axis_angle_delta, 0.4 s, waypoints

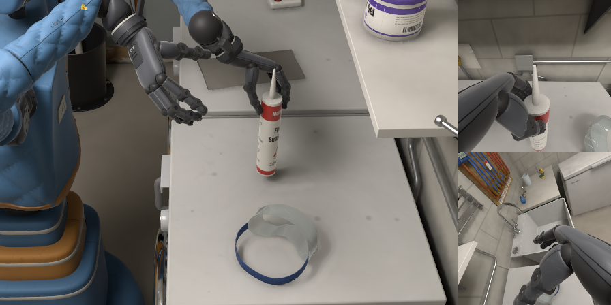R 475 -374 455, 88 7 -48, -13 -92 -36, 96, tips 17 -13 122, 29 106 124, 6 107 125, -18 107 121. L 627 -140 219, 19 -51 -84, -93 -37 1, 37, tips 16 -21 123, 26 -75 124, 6 -74 125, -15 -70 121. Camera 471 -1382 1194, 4 74 -67, 100 -4 1

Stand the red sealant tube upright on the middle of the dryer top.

right position: 0.0 0.0 0.1; rotation: -0.34 -0.91 0.22 0.1
left position: 5.0 -5.7 0.1; rotation: -0.09 -0.11 -0.99 5.2; gripper: 2.2; thumb: 0.4 -2.4 -0.7; index: -0.1 1.3 -0.3; middle: 0.0 1.1 -0.3; ring: 0.0 -0.1 0.0
